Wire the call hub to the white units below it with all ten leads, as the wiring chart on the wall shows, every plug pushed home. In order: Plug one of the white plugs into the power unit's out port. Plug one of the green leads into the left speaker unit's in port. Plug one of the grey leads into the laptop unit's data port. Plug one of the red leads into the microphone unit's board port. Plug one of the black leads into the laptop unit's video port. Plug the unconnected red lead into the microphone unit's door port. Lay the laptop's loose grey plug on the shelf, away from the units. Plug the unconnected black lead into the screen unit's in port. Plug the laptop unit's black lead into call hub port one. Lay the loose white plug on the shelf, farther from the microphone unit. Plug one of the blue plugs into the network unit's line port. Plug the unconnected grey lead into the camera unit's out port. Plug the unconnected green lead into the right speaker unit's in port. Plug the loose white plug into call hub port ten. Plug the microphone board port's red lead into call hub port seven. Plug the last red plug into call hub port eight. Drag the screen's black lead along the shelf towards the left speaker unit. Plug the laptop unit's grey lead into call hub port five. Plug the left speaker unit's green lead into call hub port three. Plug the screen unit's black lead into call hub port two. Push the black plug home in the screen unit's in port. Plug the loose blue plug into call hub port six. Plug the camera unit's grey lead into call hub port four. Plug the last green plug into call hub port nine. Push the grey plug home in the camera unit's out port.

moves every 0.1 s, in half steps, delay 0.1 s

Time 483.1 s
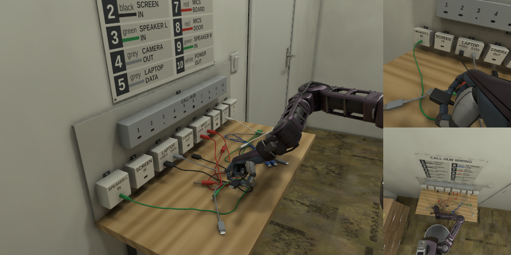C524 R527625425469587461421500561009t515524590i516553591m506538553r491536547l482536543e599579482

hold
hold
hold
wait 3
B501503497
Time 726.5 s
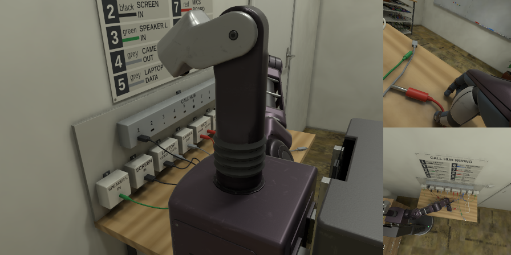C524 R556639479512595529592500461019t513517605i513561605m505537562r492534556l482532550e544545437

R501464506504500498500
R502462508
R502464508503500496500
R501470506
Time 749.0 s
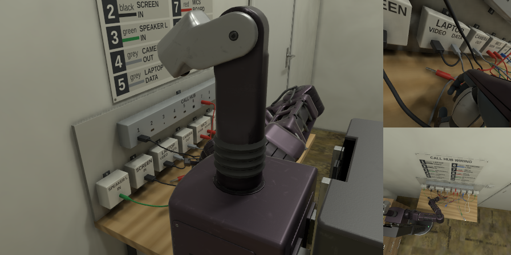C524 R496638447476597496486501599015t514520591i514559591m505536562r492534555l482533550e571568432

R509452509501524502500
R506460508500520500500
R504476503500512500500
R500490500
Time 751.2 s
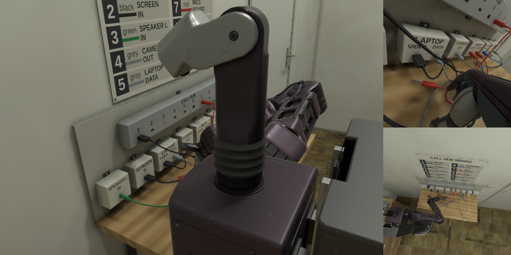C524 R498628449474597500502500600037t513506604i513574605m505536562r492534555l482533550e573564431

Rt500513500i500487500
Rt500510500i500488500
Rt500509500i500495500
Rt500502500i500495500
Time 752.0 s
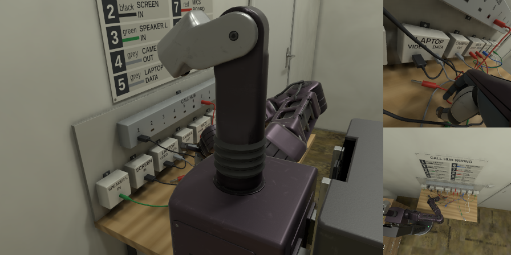C524 R498628449474597500502500600004t513527603i513551604m505536562r492534555l482533550e573564431

Rt500497501i500504501m500500501r500499500l500500501
Ri499504501
hold
hold
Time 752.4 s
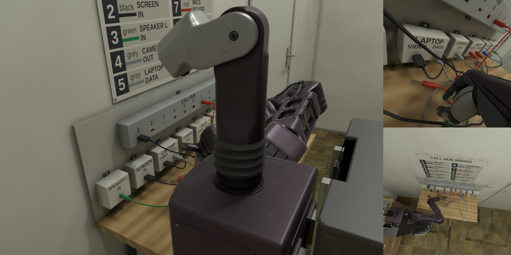C524 R498628449474597500502500600007t513526604i513553605m505536563r492533555l482533550e573564431

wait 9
R498500505500506500500
R500502518501518502500
R499506527502524504500
R498512528502524504500
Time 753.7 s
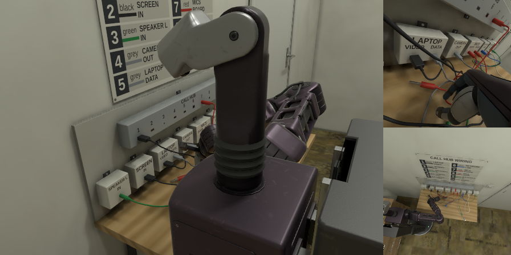C524 R498628450474597502507500600008t513524604i513554605m505536563r492533555l482533550e572566431

R496516524501518502500
R496522520
R495524518
R497520521
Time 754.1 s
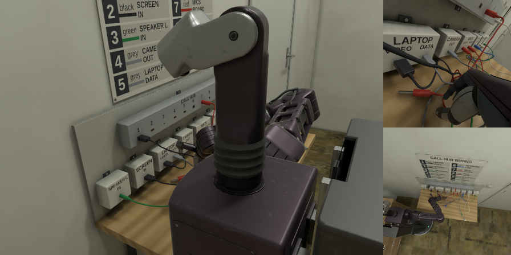C524 R498632456473596505519500598008t513524604i513554605m505536563r492533555l482533550e570570433

R497514526
R499508529
R499508525
R499512516
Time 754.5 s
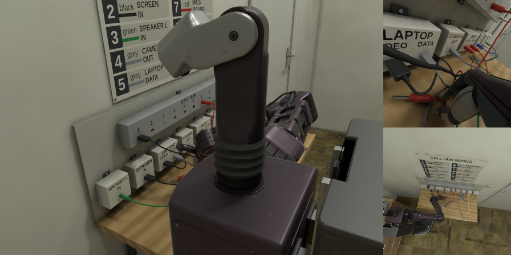C524 R497635461473596505519500598008t513524604i513554605m505536563r492533555l482533550e569572434

R499518507
R499520503
R498516501i500501500
hold
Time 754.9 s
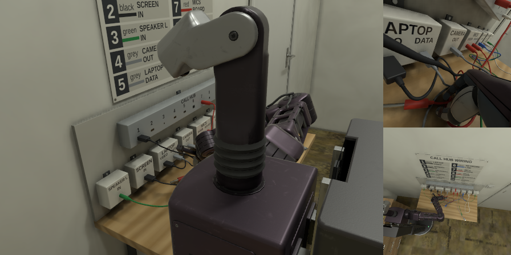C524 R497638464473596506519500598008t513524604i513554605m505536563r492533555l482533550e569574434

hold
hold
R497500499t500505500i500497500
R495500498
Rt500505500i500496500
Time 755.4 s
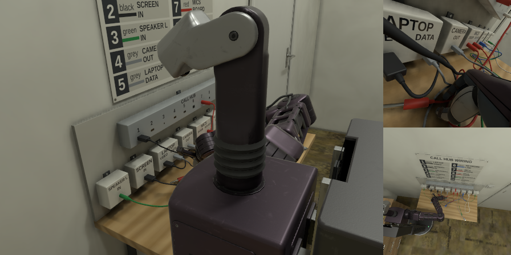C524 R497639464473596506519500598007t513525604i513553605m505536563r492533555l482533550e568574435

R497500499t500504500i500496500
Rt500504500i501496500
Rt500504500i501496500
Rt500505500i501495500
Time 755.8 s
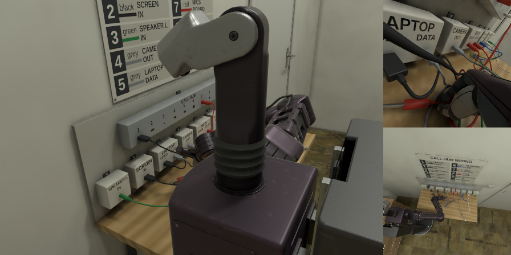C524 R497639464473596506519500598000t513531605i513549605m505536563r492533555l482533550e568575435

Rt499505500i500495500
Rt499506500i500493499
Rt500508499i501492498
hold
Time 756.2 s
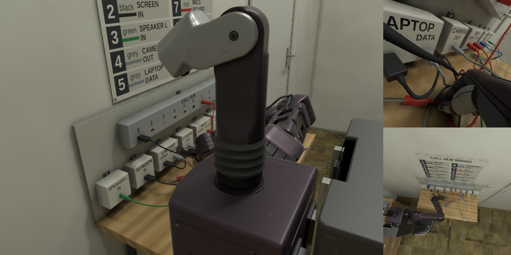C524 R497639464473596506519500598000t513533606i513547607m505536563r492533555l482533550e568575435

R498498496t501514496i502486496m500500499r500501500l500500499
R500492491500496500500t502521492i504478491m500500497r500500498l501500498
R502482486500492500500t502527488i505473487
R504478480499490498500m500500497r500500497l501500498
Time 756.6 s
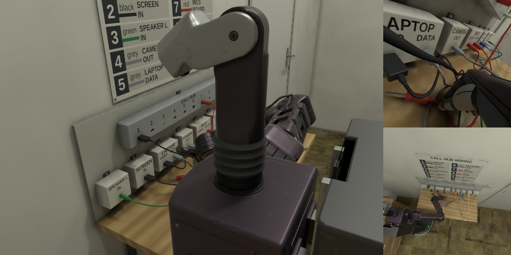C524 R497639463473596505518500598000t513534606i514545606m505537562r492534555l482533550e568574435

R502478477499488498500t503527489m500500497l500500498
R501482475500486500500r500500498l500500498
R503482474500486500500m500500497r500500498l500500498
R505484473500486500500r500500498
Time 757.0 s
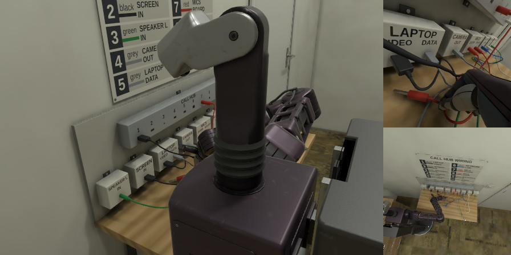C524 R497635459473596503510500599000t513535606i514543606m505537558r492534552l482533547e571569433

R502484472498486501500m500500497r500500498l500501498
R503484474500484500500r499500498
R504484476500486500500m500500498r499501498l500501498
R501490484m500501498
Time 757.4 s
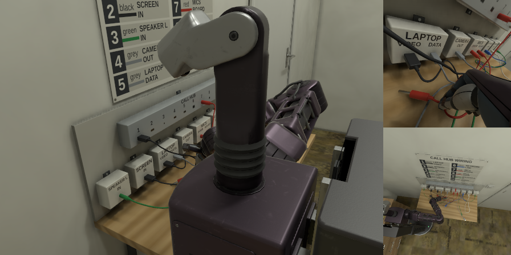C524 R498632454473596500500500600000t513536606i514543606m505537555r492533549l482534545e573563430

Rr500501499l500501499
Rr500501499
R499498498r500501499l500501499
R499498498r500501499
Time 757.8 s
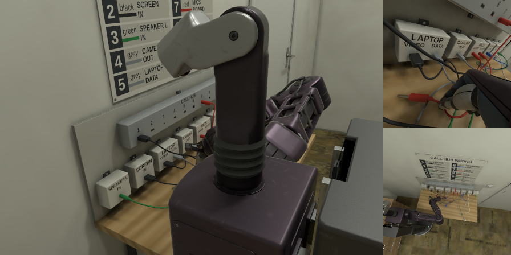C524 R499630452472596499497500600000t513536606i514543606m505538553r492535547l482535543e574561429

Rr500501500
hold
hold
R499496498500498500500
R505480496
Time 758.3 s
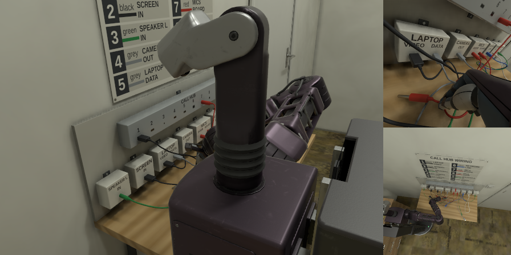C524 R499630452472596499497500600000t513536606i514543606m505538553r492536547l482535543e574561429

R511460490501496502500
R518444487500496504500e526448461
R522436485500494504500e531438450
R528434489e532438442
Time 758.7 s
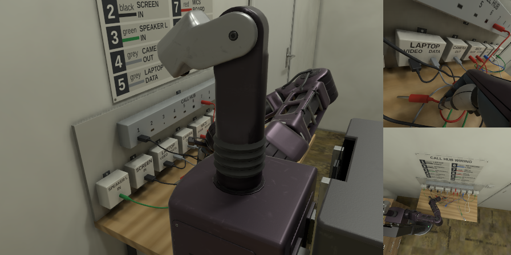C524 R500625451472596499495500600000t513536606i514543606m505538553r492536547l482535543e577554425

R531436490499498503500e529436435
R535438494499502503500
R537440498499504503500
R542442500499506503500
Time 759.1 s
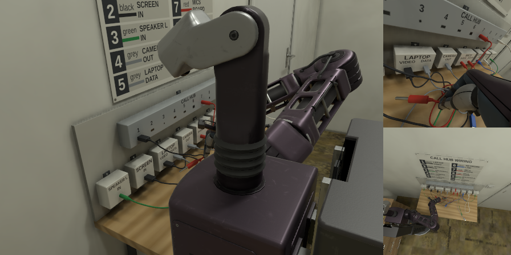C524 R507611449469595498493500600000t513536606i514543606m505538553r492536547l482535543e583542412

R545444501502508504500e527466425
R546448504501512502500e533492435
R549452510501516502500e539514446
R552458515498522501500e536528459
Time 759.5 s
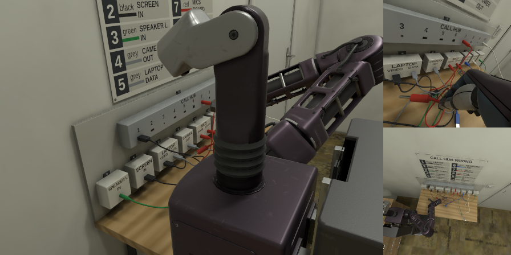C524 R516599449467594500499499600000t513536606i514543606m505538553r492536547l482535543e588535398

R551462520500528500500e533534471
R551468522500534500500e527538487
R550472525500538500500e519534498
R543478526500536500500e509518500
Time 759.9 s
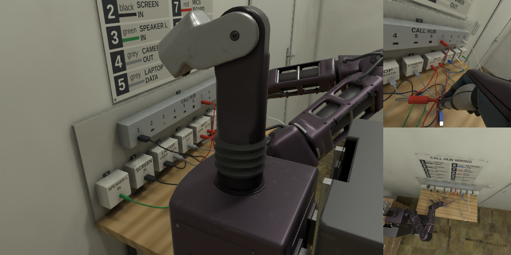C524 R528591453466594506518500598000t513536606i514543606m505538553r492536547l482535543e595541391

R535482523500532500500
R521488512501520497500
hold
hold
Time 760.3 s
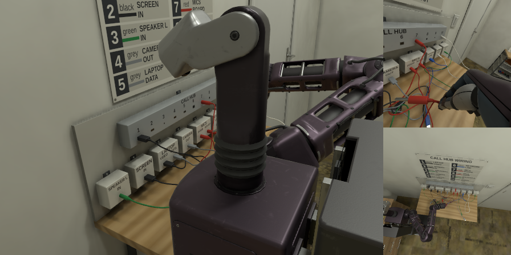C524 R536588458468594513538500592000t513536606i514543606m505538553r492536547l482535543e596542390

R496500500500500500500
hold
hold
R497500499
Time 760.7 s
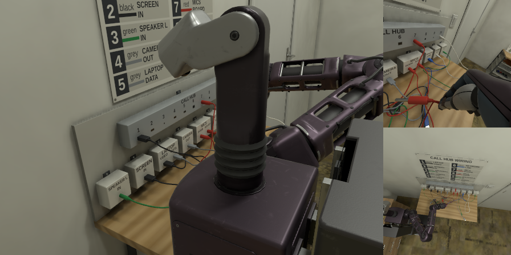C524 R536588458468594513539500592000t513535606i514543606m505538553r492536547l482535543e596542391

hold
R504504503500506500500
R513510509500516500500
R525516515500526500500
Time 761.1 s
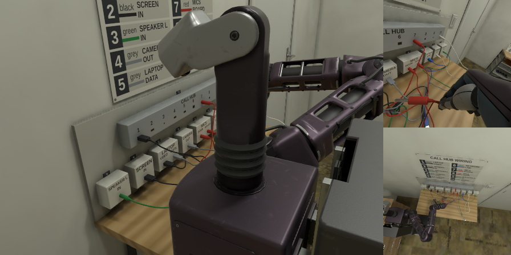C524 R536588458468594513539500592000t513535606i514543606m505538553r492536547l482535543e596542391

R531522518500534500500
R534524521500538500500
R537526522499538498500
R537526522501540497500
